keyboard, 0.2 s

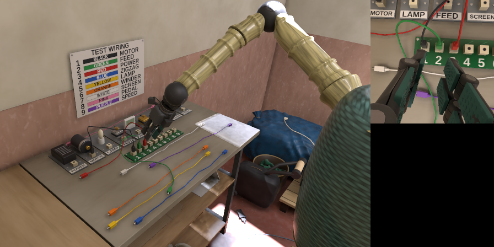R -98 636 1020, -42 88 22, 74 19 64, 27. Base. Camera 773, 4 50 87, 100 -7 0

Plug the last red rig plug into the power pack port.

> a7 r16 s9 k7 e4 j2
